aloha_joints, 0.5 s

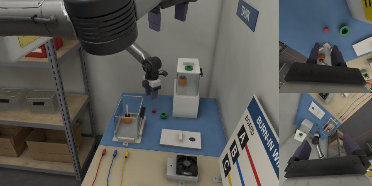R joints 91 18 -74 95 95 -97 121, 502 6 594, -1 15 -99, -68 -72 -11, 94. L joints 29 52 -63 88 -125 66 74, 424 367 121, -1 -1 -100, 63 -77 0, 37. Torso joints 583. Camera 514 -682 750, -13 85 -51, 99 14 -2
[0.500, 0.904, -1.095, 1.535, -2.179, 1.149, 1.290, 0.39, 1.589, 0.310, -1.300, 1.658, 1.653, -1.696, 2.116, 1.00, 0.583]

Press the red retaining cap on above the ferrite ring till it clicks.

[0.476, 0.737, -1.096, 1.172, -2.187, 0.982, 1.192, 0.39, 1.589, 0.309, -1.300, 1.657, 1.653, -1.695, 2.116, 1.00, 0.583]
